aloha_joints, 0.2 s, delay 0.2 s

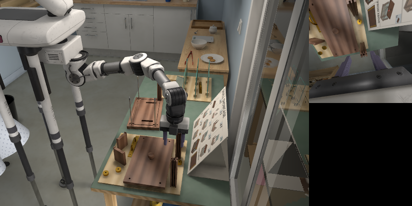R joints 0 106 96 63 73 92 29, 786 -334 241, 0 0 -100, 100 -1 0, 58. Torso joints 647. Base. Camera 862 -1142 965, -16 82 -55, 98 18 -1
[-0.007, 1.842, 1.670, 1.096, 1.281, 1.611, 0.504, 0.52, 0.647, 0.000, 0.000, 0.000]

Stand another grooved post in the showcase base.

[0.068, 1.781, 1.707, 1.018, 1.322, 1.562, 0.518, 0.52, 0.647, 0.000, 0.000, 0.000]
